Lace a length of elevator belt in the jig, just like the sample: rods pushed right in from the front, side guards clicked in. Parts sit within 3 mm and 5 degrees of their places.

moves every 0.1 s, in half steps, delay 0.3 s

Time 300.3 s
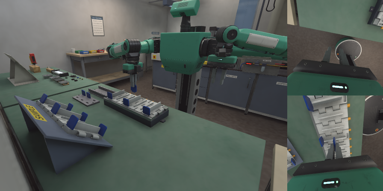C522 R493566445500600500568500574005e453526525 L590553417500600500425500566026e682515422

R601524466
R581542473
R546548487
R514542498
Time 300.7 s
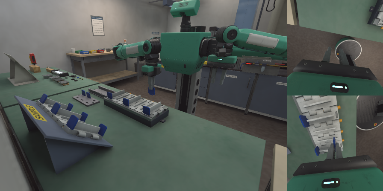C522 R517567435500600500568500574005e468526510 L590553417499600500425500566026e682515421

R498522502
R498506504
hold
hold
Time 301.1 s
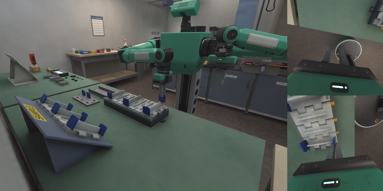C522 R526576432500600500568500574005e472530507 L590553417499600500425500566026e682515421

R500498502
hold
hold
hold
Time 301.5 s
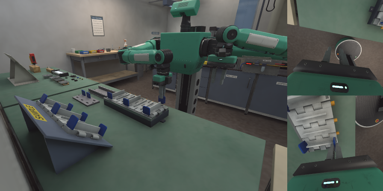C522 R526577432500600500568500574005e472531508 L590553417499600500425500566026e682515421

hold
R500508506
R500518506500500502500
R500522506
R500520504
R500522502
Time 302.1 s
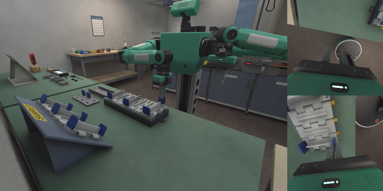C522 R526579432500600500568500574005e472532508 L590553417499600500425500566026e682515421

R500522502
R500524502
R500524502
hold
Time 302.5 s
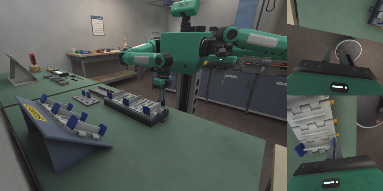C522 R526582433499600500568501574005e472533508 L590553417499600500425500566026e682515421

hold
R500518502
R500512502
R500504502
R500500502500500500521
R500498502
